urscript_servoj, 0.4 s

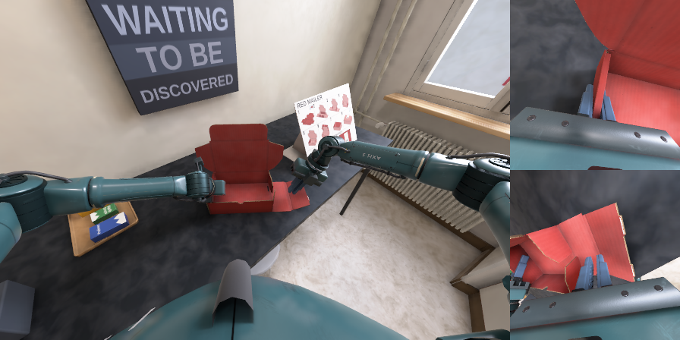R joints 75 46 -91 84 -78 62 -138, 514 -182 43, 1 42 -91, -18 -89 -42, 8. L joints 76 32 -104 98 -144 62 -95, 553 113 23, 60 -2 -80, -3 -100 0, 9. Torso joints 323. Base. Camera 112 -7 518, 74 -6 -67, -9 -100 0
servoj([1.3168, 0.8026, -1.5926, 1.4622, -1.3567, 1.0850, -2.4139]) # right
rq_move(236) # right
servoj([1.3320, 0.5568, -1.8078, 1.7140, -2.5166, 1.0903, -1.6649]) # left
rq_move(234) # left
set_torso([0.323])
set_base([0.000, 0.000, 0.0000])

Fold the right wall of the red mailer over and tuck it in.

servoj([1.3602, 0.7675, -1.5757, 1.4896, -1.3673, 1.1219, -2.4124]) # right
rq_move(179) # right
servoj([1.3178, 0.5520, -1.8110, 1.7094, -2.5552, 1.0904, -1.6332]) # left
rq_move(255) # left
set_base([0.000, 0.000, 0.0003])
